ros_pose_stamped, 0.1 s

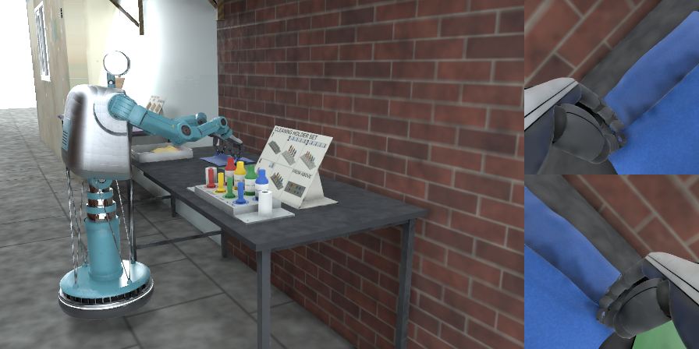R 715 -98 37, 0 0 -100, 100 0 0, 1, tips 16 41 123, 21 57 125, 4 56 123. L 713 102 35, 0 1 -100, -100 0 0, 0, tips 17 -42 122, 22 -58 124, 5 -55 123. Base. Camera -503 -2412 532, 50 84 -22, 86 -51 0
right_pose: {position: {x: 0.7146, y: -0.0982, z: 0.0372}, orientation: {x: 0.707, y: 0.707, z: 0.001, w: 0.001}}
right_gripper: {position: 0.0011}
right_thumb: {thumb_x: 0.0163, thumb_y: 0.0406, thumb_z: 0.1226}
right_index: {index_x: 0.0209, index_y: 0.0572, index_z: 0.1249}
right_middle: {middle_x: 0.0044, middle_y: 0.0561, middle_z: 0.1234}
left_pose: {position: {x: 0.7134, y: 0.1018, z: 0.0352}, orientation: {x: -0.709, y: 0.705, z: 0.002, w: 0.002}}
left_gripper: {position: 0.0000}
left_thumb: {thumb_x: 0.0172, thumb_y: -0.0420, thumb_z: 0.1219}
left_index: {index_x: 0.0218, index_y: -0.0575, index_z: 0.1242}
left_middle: {middle_x: 0.0046, middle_y: -0.0552, middle_z: 0.1234}
base: {forward: 0.0000, left: 0.0000, turn_left: 0.000}

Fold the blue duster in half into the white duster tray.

right_pose: {position: {x: 0.7146, y: -0.0982, z: 0.0552}, orientation: {x: 0.707, y: 0.707, z: 0.000, w: 0.000}}
right_gripper: {position: 0.0000}
right_thumb: {thumb_x: 0.0182, thumb_y: 0.0605, thumb_z: 0.1135}
right_index: {index_x: 0.0197, index_y: 0.0424, index_z: 0.1184}
right_middle: {middle_x: 0.0046, middle_y: 0.0515, middle_z: 0.1212}
left_pose: {position: {x: 0.7134, y: 0.1018, z: 0.0542}, orientation: {x: -0.708, y: 0.707, z: 0.002, w: 0.001}}
left_thumb: {thumb_x: 0.0181, thumb_y: -0.0599, thumb_z: 0.1138}
left_index: {index_x: 0.0204, index_y: -0.0429, index_z: 0.1182}
left_middle: {middle_x: 0.0044, middle_y: -0.0510, middle_z: 0.1212}
base: {forward: 0.0000, left: 0.0001, turn_left: 0.000}
